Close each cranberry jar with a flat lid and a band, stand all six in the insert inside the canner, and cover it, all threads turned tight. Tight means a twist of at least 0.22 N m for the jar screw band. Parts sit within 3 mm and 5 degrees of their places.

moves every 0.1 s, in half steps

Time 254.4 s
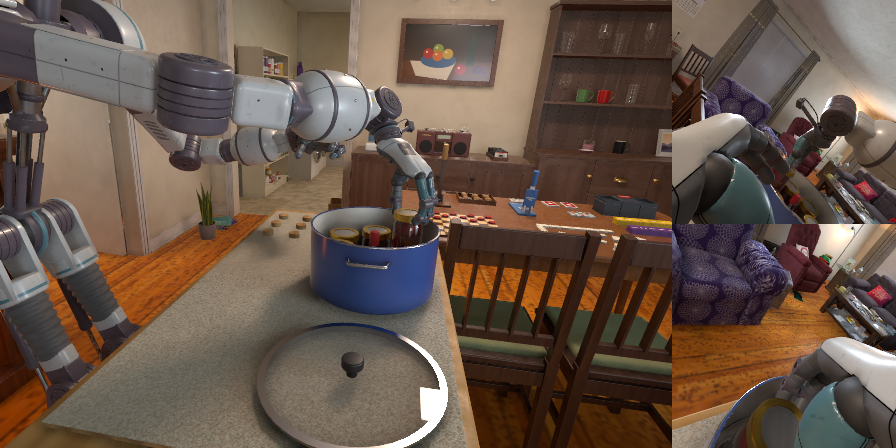C518 R545564473501600500550500413062t520516653i534600655m509598655e441504424 L486545553484525405404517521084t522494653i534390655m509390654e361561632

R498562501504500500500
R497572499
R500550500502500499500t504534494e495522503
R500530500e496510502 L500498500
R497520499e498508501
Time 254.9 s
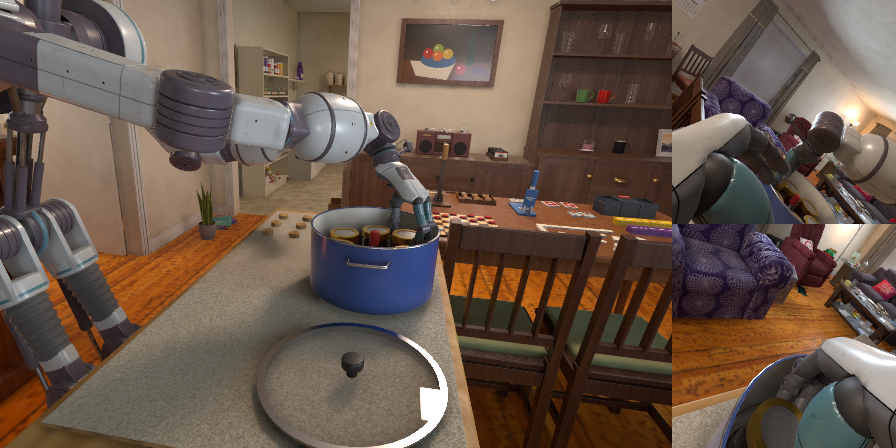C518 R545578474500600503550502413062t520516653i534600655m509598655e440511425 L487545553484525405404517521084t522494653i534390655m509390654e361561632

R497508499e500506500
Re499502498
hold
hold
R499500498t502525496i498486498m499489498
R500498500t501509500i499495500m500496500
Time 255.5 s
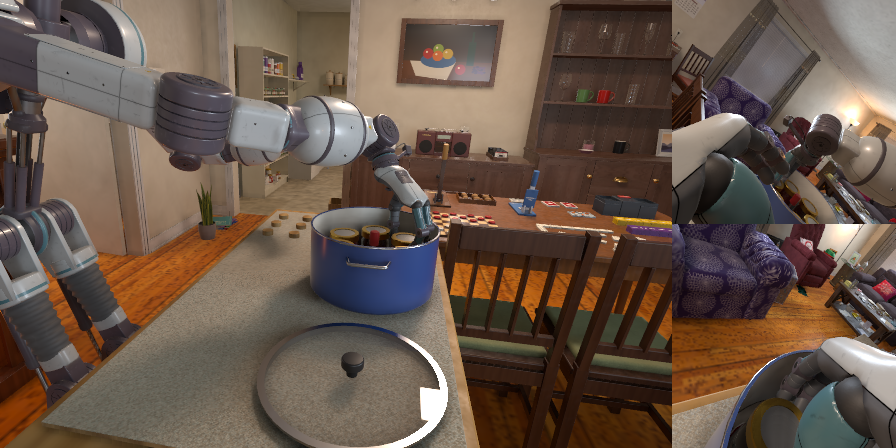C518 R545580474501600502550502413062t521516653i534600655m509598655e440512426 L487545553484525405404517521084t522494653i534390655m509390654e361561632

Rt500499500i500501500m500501500
R498494501
R497482499i500501500m500501500
R499464498t499499500m500501500
R498438496500498500500t499497500i500502500m500503500
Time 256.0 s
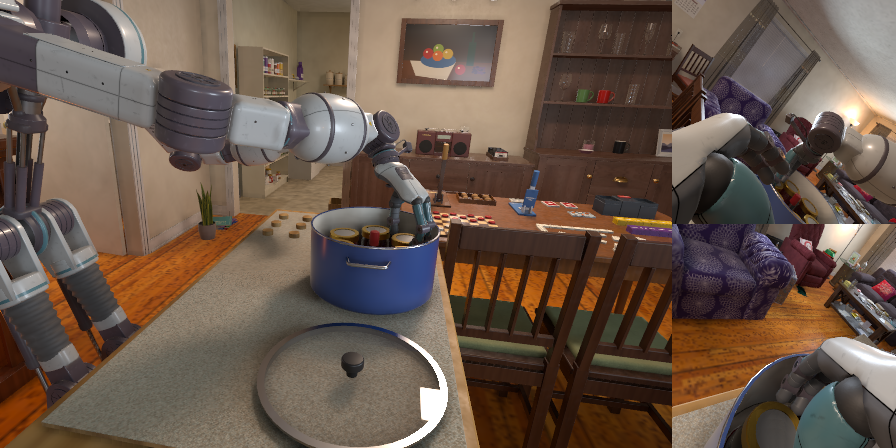C518 R545577473501600503550502413066t521514653i534602655m509600655e440511425 L487545553484525405404517521084t522494653i534390655m509390654e361561632

R494426487500492500500t500495500i500503500m500504500e503462461
R484430452500474500500t500497500e489462403
R471442416500454500500t501500500i499500500
R460464388503440501500t500501500m500500499e441514326
R456482379503434501500e418548329
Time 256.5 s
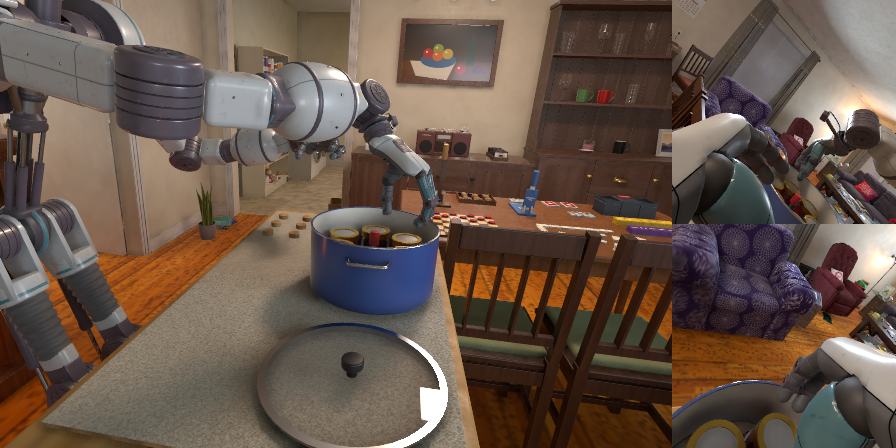C518 R539560459501600502573501432072t521511653i534604655m509604655e434505397 L487545553484525405404517521084t522494653i534390655m509390654e361561632

R455500373502430499500t500501500e404542336
R455504373502428499500e395514342
R454504371500426500500e393494354
R451514370500426500500e392492372
R456510375502430499500e398488394
